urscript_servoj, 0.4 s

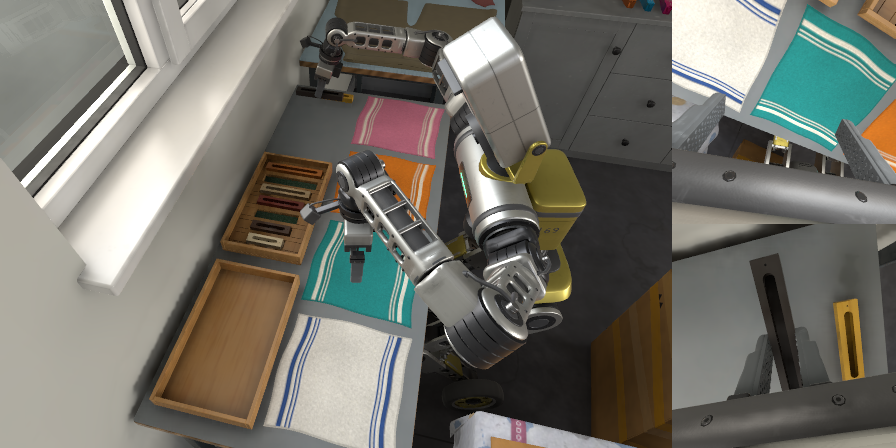R joints 116 81 -108 84 -91 84 15, 450 -535 80, 26 -6 -96, -22 -98 0, 24. L joints 141 45 -109 107 -52 98 -121, 358 187 225, 0 0 -100, 0 -100 0, 110. Torso joints 239. Base. Camera 393 681 931, 0 -62 -78, -100 0 0
servoj([2.0318, 1.4119, -1.8802, 1.4578, -1.5880, 1.4682, 0.2544]) # right
rq_move(200) # right
servoj([2.4524, 0.7919, -1.8983, 1.8682, -0.9060, 1.7136, -2.1193]) # left
rq_move(0) # left
set_torso([0.239])
set_base([0.000, 0.000, 0.0000])

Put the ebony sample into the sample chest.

servoj([2.0798, 1.2921, -1.9584, 1.6358, -1.5661, 1.4426, 0.5429]) # right
rq_move(255) # right
